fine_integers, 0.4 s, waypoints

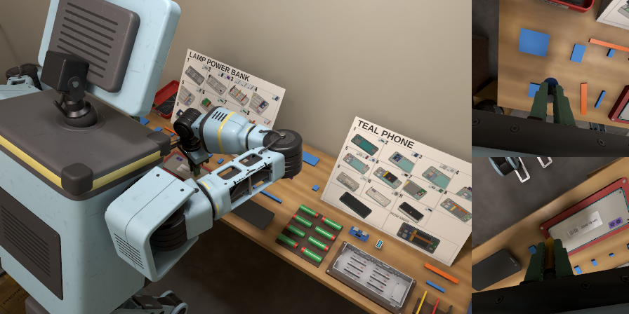R 362 -34 96, 0 2 -100, 29 96 1, 13. L 434 318 88, 0 0 -100, -1 -100 0, 10. Base. Camera -218 -632 1075, 54 40 -75, 59 -81 -1
36182,-3421,9620,-4677,-31042,-236,1321,43363,31805,8808,31403,-102,-33,1020,0,0,0

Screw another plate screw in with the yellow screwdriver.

36110,-3475,9419,-17197,-26242,-104,6,43393,31781,8818,31407,-103,-37,74,4,7,3
